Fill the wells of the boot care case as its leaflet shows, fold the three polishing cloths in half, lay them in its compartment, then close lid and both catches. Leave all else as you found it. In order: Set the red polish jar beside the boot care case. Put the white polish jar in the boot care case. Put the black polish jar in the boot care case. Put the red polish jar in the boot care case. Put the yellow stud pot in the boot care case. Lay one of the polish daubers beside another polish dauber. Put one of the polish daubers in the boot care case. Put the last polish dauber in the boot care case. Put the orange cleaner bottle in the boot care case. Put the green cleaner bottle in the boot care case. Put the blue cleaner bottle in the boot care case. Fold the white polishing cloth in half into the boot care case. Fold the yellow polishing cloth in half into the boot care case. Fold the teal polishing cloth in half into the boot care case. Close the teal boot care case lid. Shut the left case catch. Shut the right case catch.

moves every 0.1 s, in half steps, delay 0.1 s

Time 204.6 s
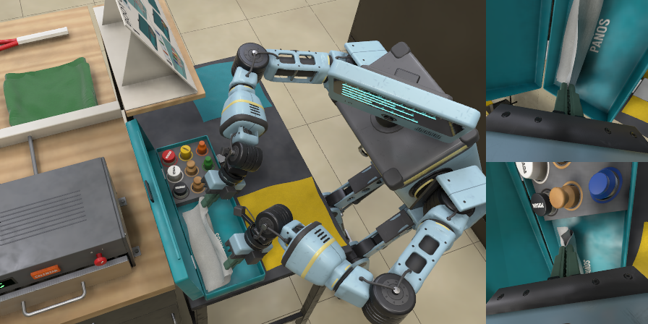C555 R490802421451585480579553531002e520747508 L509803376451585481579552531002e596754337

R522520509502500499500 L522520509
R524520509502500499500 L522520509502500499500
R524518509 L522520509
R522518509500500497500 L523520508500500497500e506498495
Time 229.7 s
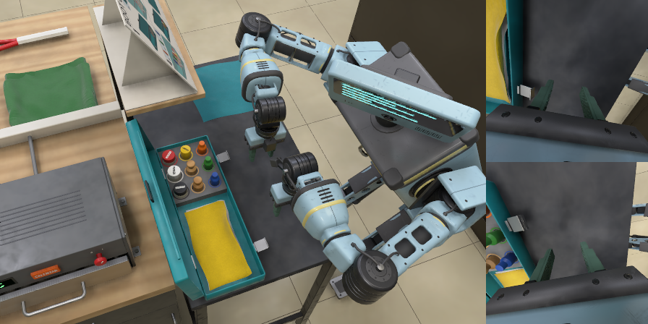C555 R531801465496600498593504536051e523746542 L550801419496600498593504536051e584749350

R509504518502500496500 L508506517502500496500
R504502505 L502502506
hold
R500500500
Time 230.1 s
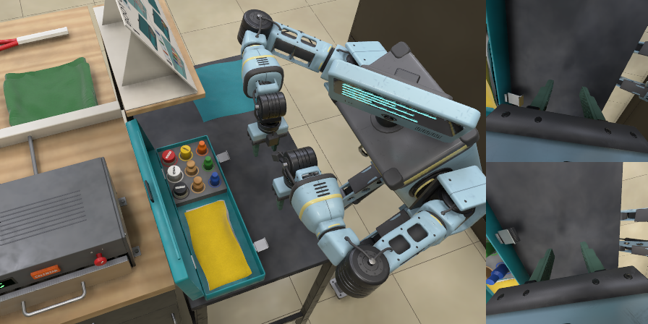C555 R534802470500600499593500536051e524748546 L552803424500600500594500535051e582750352

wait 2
B500498500
B500495500
B500492500
B500489500
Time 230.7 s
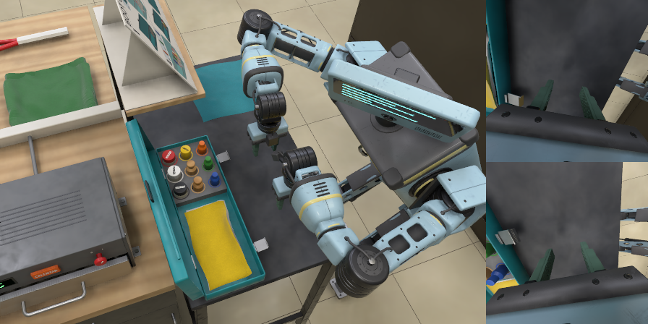C555 R534802471500600499593500536051e524748547 L552802424500600500594500535051e582750353

B500486500
B500483500
B500480500
B500478500
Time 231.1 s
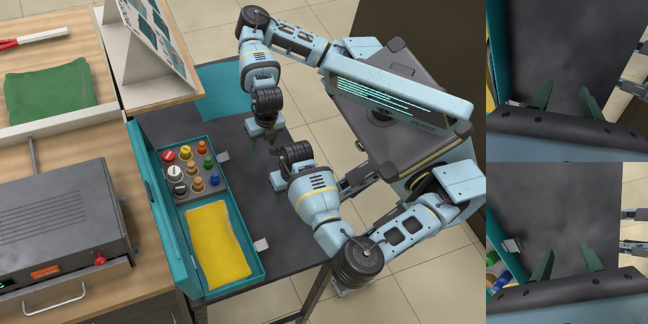C555 R532802476500600499593500536051e521748552 L550802430500600500594500535051e580750359

B500475500
B500472500
B500470500
B500469500
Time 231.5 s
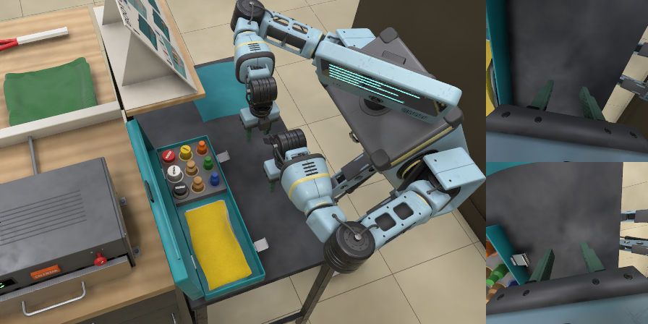C555 R527802487500600499593500536051e516748565 L545802441500600500594500535051e574750371

B500467500
B500464500
B500463500
B500462500
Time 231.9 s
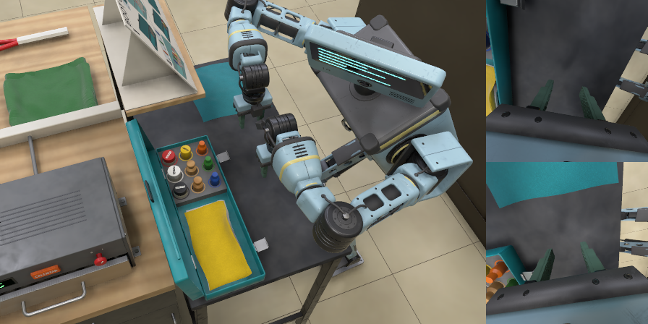C555 R522802499500600499593500536051e512748575 L540802453500600500594500535051e570750382

B500461500
B500460501
B500460501
B500460500
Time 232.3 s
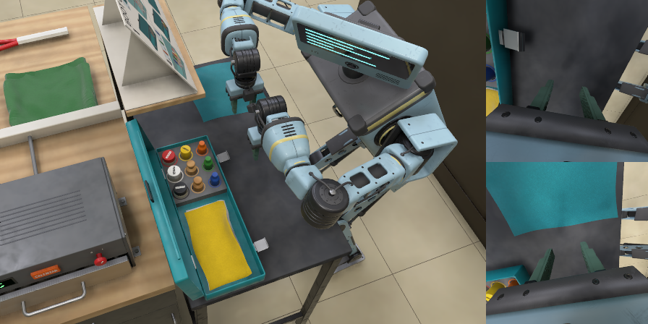C555 R516802514500600499593500536051e506748591 L534802468500600500594500535051e564750397

B500460500
B500460500
B500461500
B500462500
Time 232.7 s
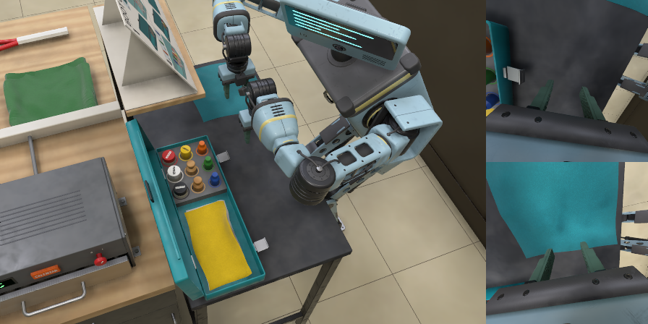C555 R510802530500600499593500536051e499748607 L528802484500600500594500535051e558750413

B500463500
B500465500
B500467500
B500468500
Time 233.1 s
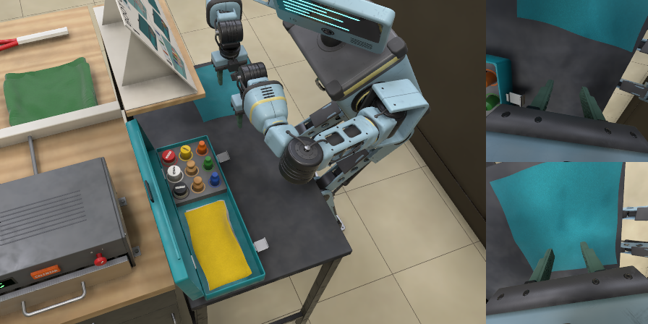C555 R504803545500600499593500536051e493748621 L522802499500600500594500535051e552750428

B500470500
B500472500
B500474500
B500477500
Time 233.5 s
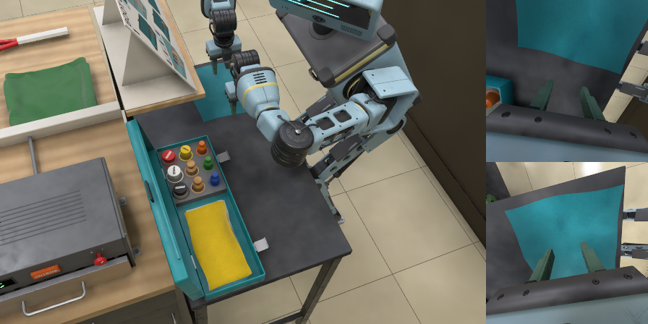C555 R499803557500600499593500536051e489748634 L517802511500600500594500535051e547750440

B500480500
B500483500
B500486500
B500489500
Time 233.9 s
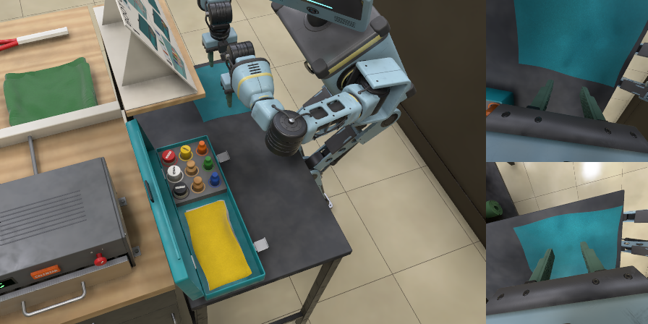C555 R495803566500600499593500536051e485748642 L513802519500600500594500535051e544750448

B500492500
B500495500
hold
hold
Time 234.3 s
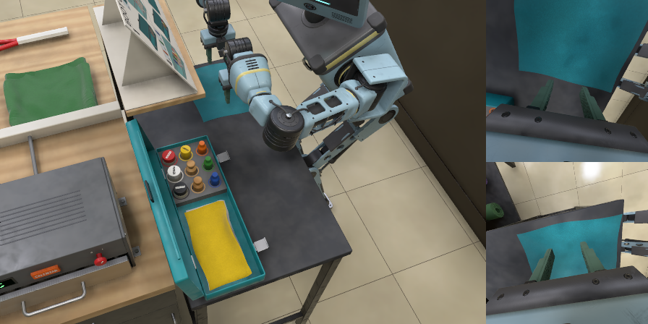C555 R494803569500600499593500536051e484748645 L512802523500600500594500535051e542750452

hold
R500502500 L500502500
R500506503 L500506503
R500516507 L499516506
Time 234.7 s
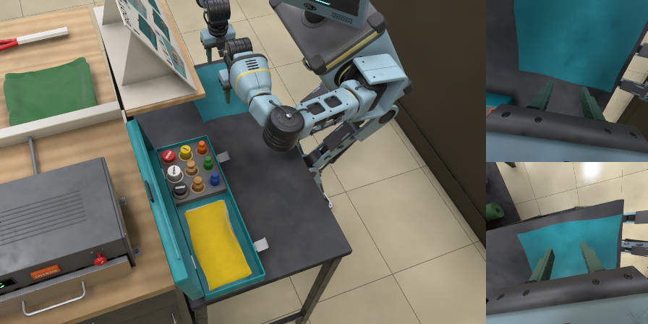C555 R494803569500600499593500536051e484748645 L512803523500600500594500535051e542750452

R502526509500502500500 L502526509500502500500
R501536512 L501536512
R501540514500502500500 L501540514500502500500
R501538514500502500500 L500538513500502500500
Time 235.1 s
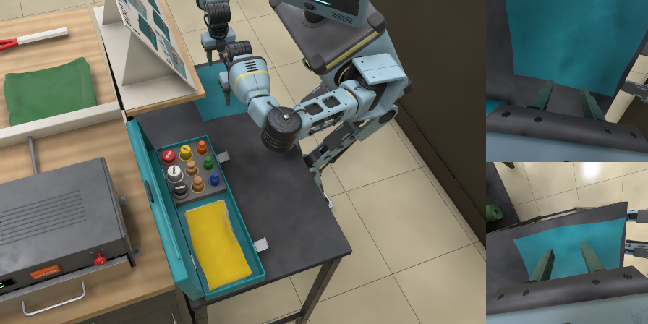C555 R494809571500600499594500535051e484752648 L512809525500600500594500535051e540754453

R500532510 L500534510
R501526504 L499528506
R500518503 L500522503
R500514500 L500516500
